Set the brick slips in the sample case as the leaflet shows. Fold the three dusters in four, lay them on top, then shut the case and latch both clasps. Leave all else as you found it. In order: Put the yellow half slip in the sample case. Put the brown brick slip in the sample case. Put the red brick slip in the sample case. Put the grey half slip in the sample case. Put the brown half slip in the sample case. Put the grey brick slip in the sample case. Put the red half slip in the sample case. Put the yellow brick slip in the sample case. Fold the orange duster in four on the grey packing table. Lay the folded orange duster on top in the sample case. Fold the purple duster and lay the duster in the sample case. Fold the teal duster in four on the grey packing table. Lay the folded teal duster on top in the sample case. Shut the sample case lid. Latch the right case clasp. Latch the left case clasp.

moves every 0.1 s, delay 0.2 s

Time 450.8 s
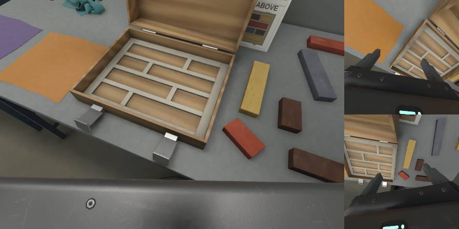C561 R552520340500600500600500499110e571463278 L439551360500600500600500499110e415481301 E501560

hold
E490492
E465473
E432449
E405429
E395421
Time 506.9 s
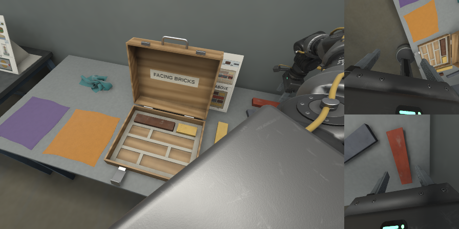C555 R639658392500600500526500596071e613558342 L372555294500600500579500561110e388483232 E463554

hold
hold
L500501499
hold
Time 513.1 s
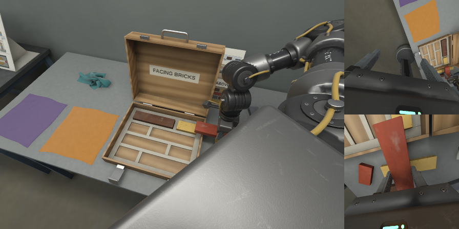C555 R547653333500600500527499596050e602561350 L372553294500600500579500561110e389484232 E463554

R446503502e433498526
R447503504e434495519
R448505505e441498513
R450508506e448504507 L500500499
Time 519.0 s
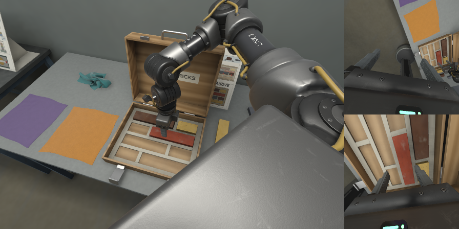C555 R492646335500600501527500596068e536551367 L372553294500600500579500561110e389484232 E463554

R483482493
R487487495
R490491496
R494496497
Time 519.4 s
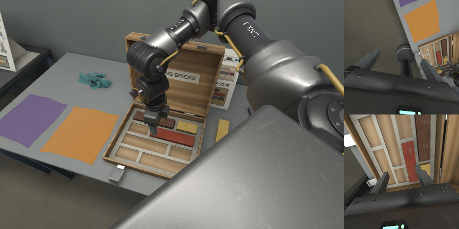C555 R484636332500600500527500596071e527542365 L372554294500600500579500561110e389484232 E463554

R498498499500500500503
hold
hold
hold
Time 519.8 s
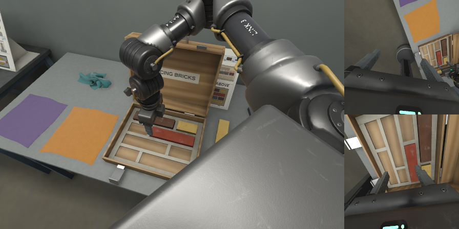C555 R481634330500600500527500596071e525540365 L372554294500600500579500561110e389484232 E463554

hold
hold
B500500503
B500500513
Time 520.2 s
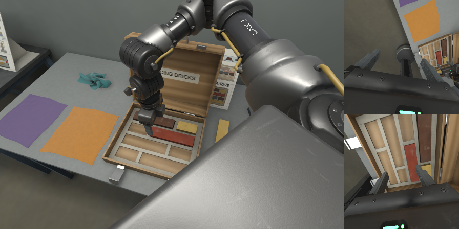C555 R481633331500600500527500596074e525540365 L372554294500600500579500561110e389484232 E463554

B500500528
R498500499 L499500498 B500500543
L497500497 B500500555
B500500564
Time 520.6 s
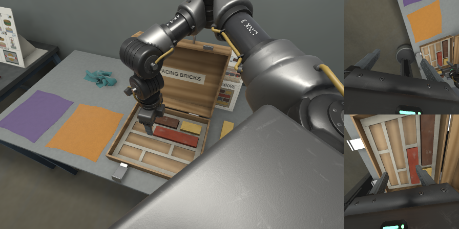C555 R481634330500600500527500596074e526540364 L372553294500600500579500561110e388484233 E463554

L498500497 B500500570
R500500499500499500500 B500500573
B500500573
B500500570
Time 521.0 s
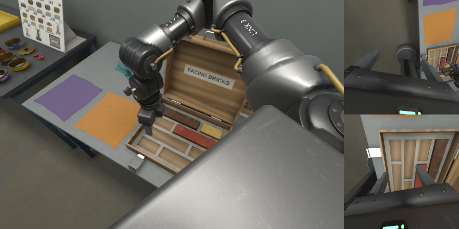C555 R481634330500600500527500596074e529540364 L372554293500600500579500561110e389484235 E463554

B500500563
B500500554
L501500501 B500500543
B500500529
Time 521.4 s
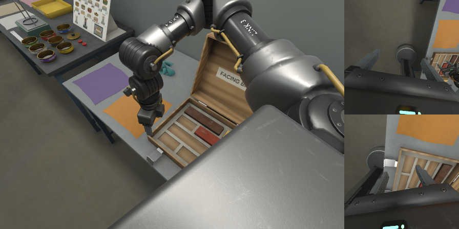C555 R481634330500600500526500597074e528540364 L372554293500600500579500561110e389484234 E463554

R502500501 L503499502 B500500514
R503500501500501500500 L503499503 B504500503
B513500499
R500500502500500500500 B525500500
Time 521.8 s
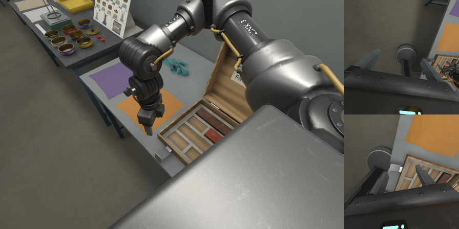C555 R481634331500600500526500597074e525540365 L372554294500600500579500561110e389484232 E463554

B536500500
B546500500
B554500500
B559500501
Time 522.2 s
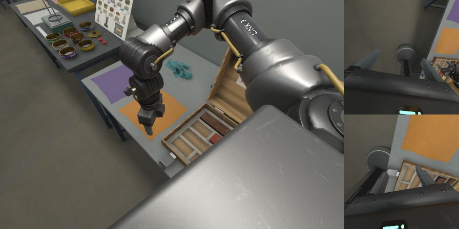C555 R481633331500600500526500596074e525540363 L372553294500600500579500561110e390484231 E463554

B562500501
R501500500 B564500501
B561500501
B558500501
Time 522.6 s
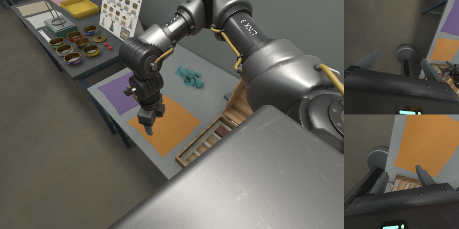C555 R481633330500600500526500596074e526540362 L372553294500600500579500561110e391484229 E463554

B551500500
B545500500
B534500500
B522500500
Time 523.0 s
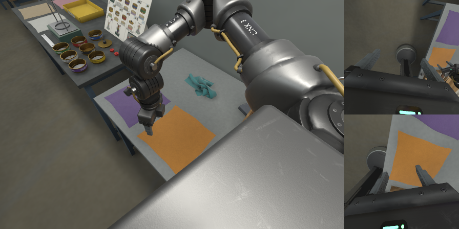C555 R481634330500600500526500596074e527540362 L372554294500600500579500561110e391484230 E463554

B511500500
B502500498
B499500493
B499500486
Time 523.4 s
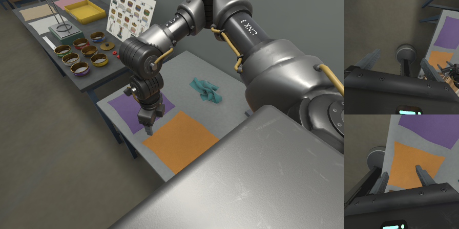C555 R481634330500600500526500596074e525540364 L372554294500600500579500561110e390484231 E463554

B500500479
B500500472
R501501502 L500501503 B500500466
B500500461
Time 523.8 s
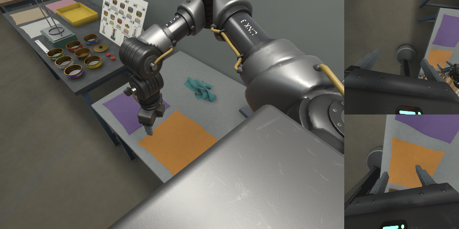C555 R481633331500600500526500596074e523540365 L372553294500600500579500561110e389484231 E463554

B500500455
L502499499 B500500450
B500500445
B500500440
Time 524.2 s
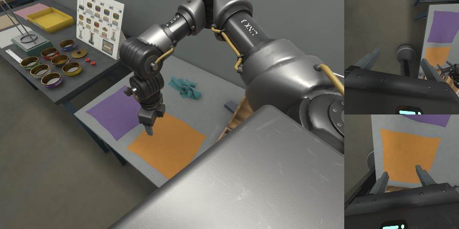C555 R481633331500600500526500596074e522540365 L372554294500600500579500561110e389484230 E463554

B500500435
R501500500 L501499501 B500500432
L502499500 B500500427
B500500424
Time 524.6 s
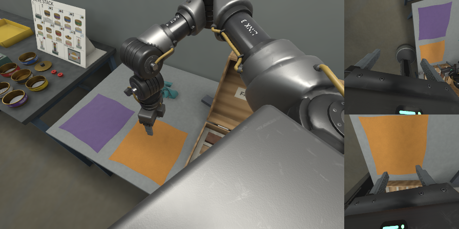C555 R482634330500600500526500596074e521540365 L372554294500600500579500561110e389484229 E463554

B500500422
B500500419
R501500500 B500500417
B500500415
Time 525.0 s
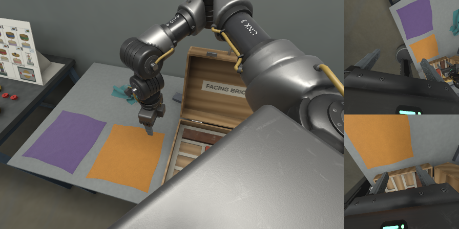C555 R481634331500600500526500596074e520540365 L372554294500600500579500561110e389484229 E463554

B500500415
B500500413
B500500413
B500500414
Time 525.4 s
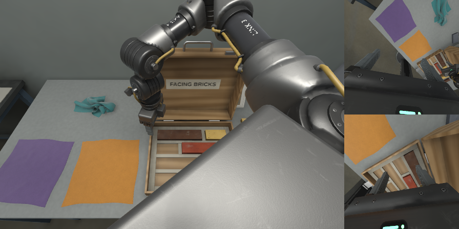C555 R482634331500600500526500596074e520540365 L372554294500600500579500561110e389484228 E463554

B500500415
B500500417
B500500419
B500500421
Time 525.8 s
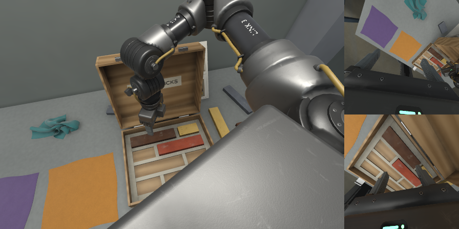C555 R482634331500600500526500596074e525540365 L372554294500600500579500561110e389484232 E463554

B500500423
B500500428
B500500432
R499499499 B500500436
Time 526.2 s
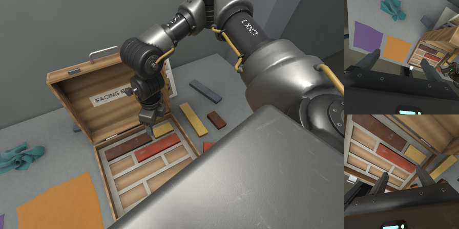C555 R482634331500600500526500596074e521540365 L372554294500600500579500561110e389484229 E463554

B500500439
B500500445
B500500449
B500500455
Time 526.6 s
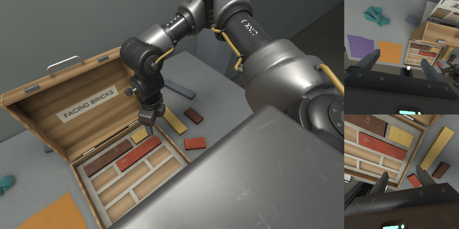C555 R481633330500600500526500596074e522540365 L372554294500600500579500561110e389484230 E463554

L499500499 B500500461
L499500498 B500500467
R499500499 B500500473
B500500479
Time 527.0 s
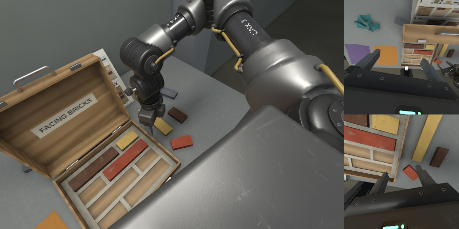C555 R481633330500600500526500596074e523540365 L372554294500600500579500561110e389484231 E463554

B500500486
R499500500 L499500499 B500500492
hold
hold
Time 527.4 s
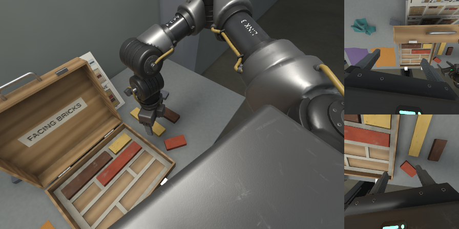C555 R481634330500600500526500596074e524540365 L372554294500600500579500561110e389484232 E463554

hold
hold
hold
E501500
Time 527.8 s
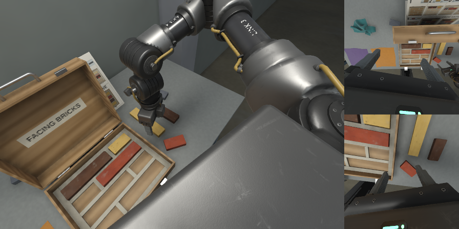C555 R481634331500600500526500596074e525540365 L372554294500600500579500561110e389484232 E463554

E515499
E542498
E577496
E608494
E630493
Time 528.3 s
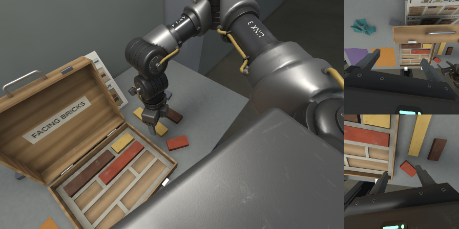C555 R487634331500600500532500595074e532540363 L376554301500600500582500557110e389484239 E466554

E636493
E628494
E605495
E571496
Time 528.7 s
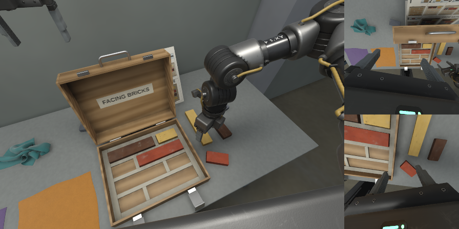C553 R538634324500600500574500568074e593541330 L426554351500600500600500510110e407485290 E495553

hold
hold
hold
hold
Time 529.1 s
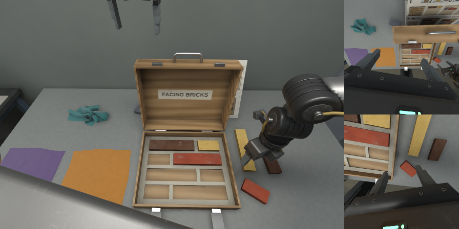C552 R570635304500600500593500536074e623541289 L475555369500600500596500473110e436485320 E516552

hold
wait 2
L499501501500502500500
L498502503500505500500e501498498
L498504505500508500500
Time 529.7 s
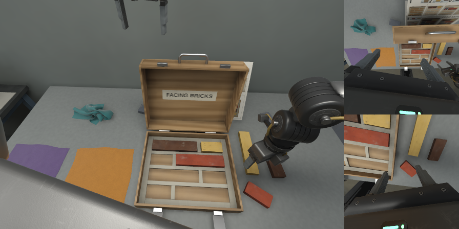C552 R571635303500600500594500534074e624541287 L478555370500600500596500471110e437485321 E517552

L498504506500511500496
L496506507500514500500
L495507509500516500494
L494508510500516500500
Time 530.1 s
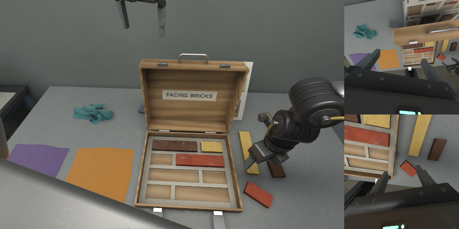C552 R571635303500600500594500534074e624541287 L477556372500600500591500459106e438485321 E517552

L495508510500517500500
L495508510500517500500
L495508510500517500496
L495508509500517500500
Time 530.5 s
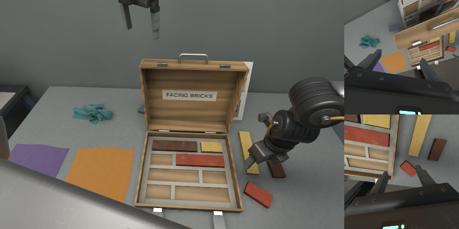C552 R571635303500600500594500534074e624541287 L475560376500600500579500438104e439487322 E517552

L495508509501517500500
L495508510501517500500e500507506
L495507510500517500497e501509508
L495508510500517500500e501510508
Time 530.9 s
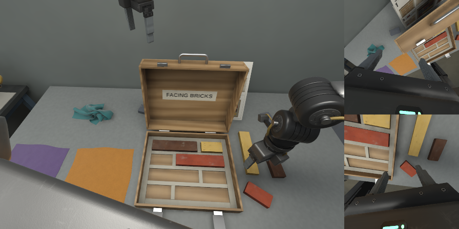C552 R571635303500600500594500534074e624541287 L473563380500600500561500421100e439488323 E517552

L495508510500517500500e501509507
L495508510500517500500e502508506
L495507510500517500496e502507506
L495508509500517500500e502507505
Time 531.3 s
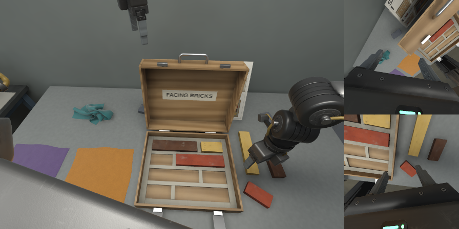C552 R571635302500600500594500534074e624541287 L471566384500600500540500408097e440492326 E517552

L495508509500517500500e502508505
L495507509500515500500e502509506
L496506508501513500500e502508507
L497505506501511500500e500506505
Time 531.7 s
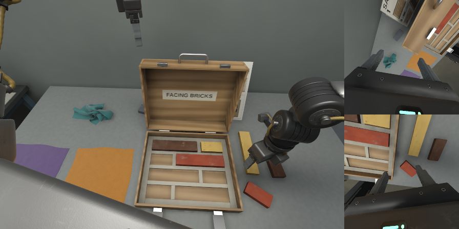C552 R571635303500600500594500534074e624541287 L469570388500600500517500401093e441495329 E517552

L497504505500509500497
L498502504500507500500
L499502503500505500500
hold
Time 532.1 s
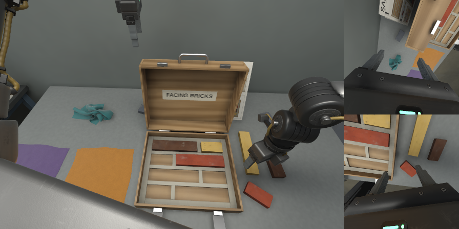C552 R571635303500600500594500534074e624541287 L467572391500600500502500400090e442498331 E517552

hold
hold
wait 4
L496504501500502500500
L491509503500503499500
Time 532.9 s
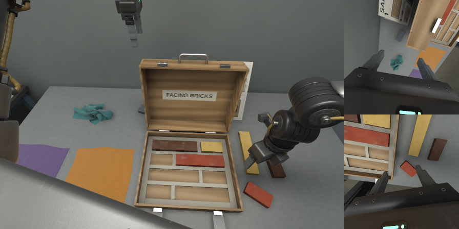C552 R571635303500600500594500534074e624541287 L467572391500600500499500400090e442498331 E517552

L485515506499505497500e483513509
L480521509499506496500e479518511
L475528511499507495500e475523512
L473534512499509494500e473527513
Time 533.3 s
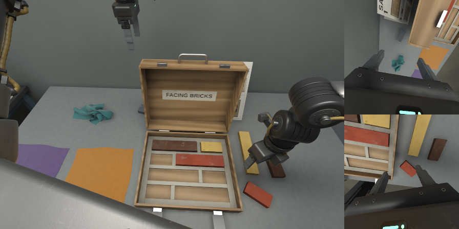C552 R571635303500600500594500534074e624542287 L463576393503600499493499400090e438501333 E517552

L476539509498509493500e472531513
L481542507499508493500e474535513
L488546503499506493500e475537511
L493547501499505493500e478536509
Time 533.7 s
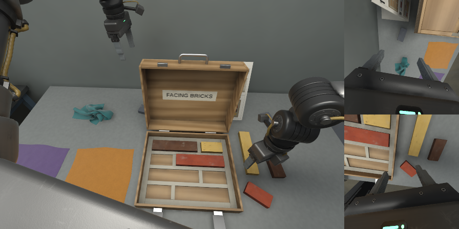C552 R571635303500600500594500534074e624542287 L453591397511599496481498402090e428512338 E517552

L497547499499505493500e481537508
L498548499499505493500
L498548498499504493500
L499549498499503494500
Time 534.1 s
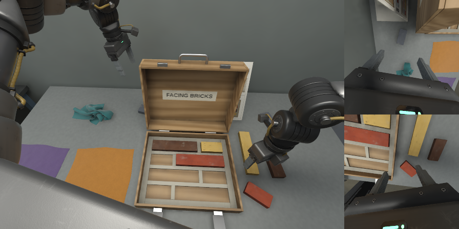C552 R571635303500600500594500534074e624542287 L450610397520598493474499404090e419527342 E517552

L499549498500502495500
L501548498500501497496
L503548497
L508547497500500500490
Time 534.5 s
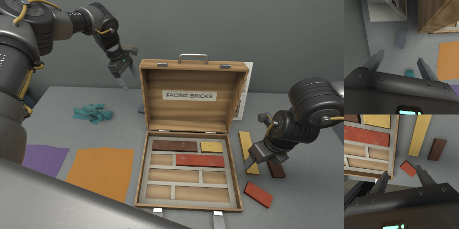C552 R571635303500600500594500534074e624542287 L450631397527596491470500405090e416541344 E517552

L511542497
L512537496501500500485
L511529496
L509523497
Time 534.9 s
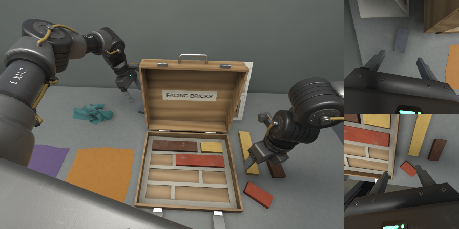C552 R571635302500600500594500534074e624542287 L453649395528596490469499405079e419554345 E517552

L507517498
L506513498
hold
L501502499500500500497
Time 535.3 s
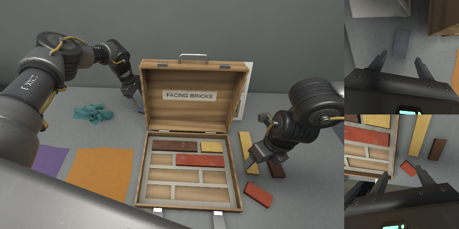C552 R571635303500600500594500534074e624542287 L456658394528596491469500405075e422561345 E517552

hold
L499500500500500500497
hold
L500500500
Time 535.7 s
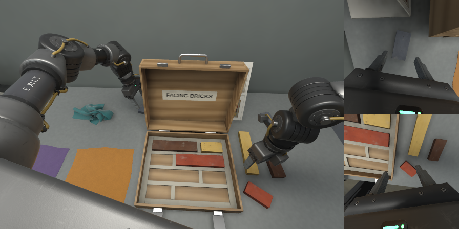C552 R571635303500600500594500534074e624542287 L457659394528596491469500405072e423563345 E517552

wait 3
L500501500
L501503500
L502505499
L502506499
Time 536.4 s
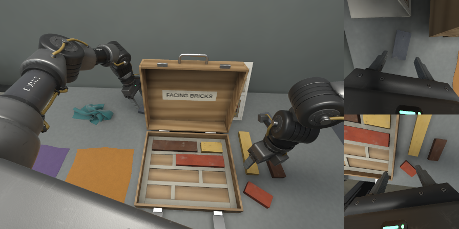C552 R571635303500600500594500534074e624542287 L457660394528596491469500405072e423563345 E517552

L502506500
L502505500500500500497
L502505500
L502506499
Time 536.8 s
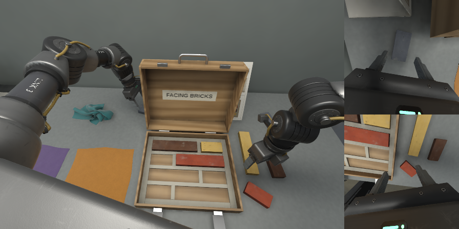C552 R571635303500600500594500534074e624542287 L458662394528596491469500405072e424565345 E517552

L502506499
L502506500
L502505500
L501505499
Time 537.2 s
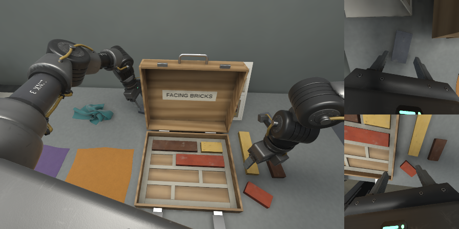C552 R571635303500600500594500534074e624542287 L458664394528596491469500405069e426567345 E517552

L502505499
L502506499
L502506500
L502506500500499500497
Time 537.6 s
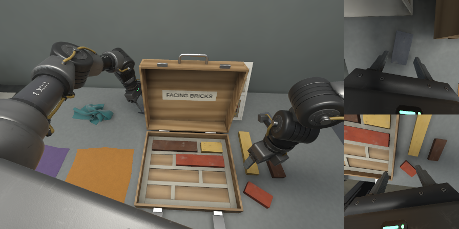C552 R571635303500600500594500534074e624542287 L459666394528596491469500405069e427568345 E517552

L502505500
L502505499
L501506499
L501506499
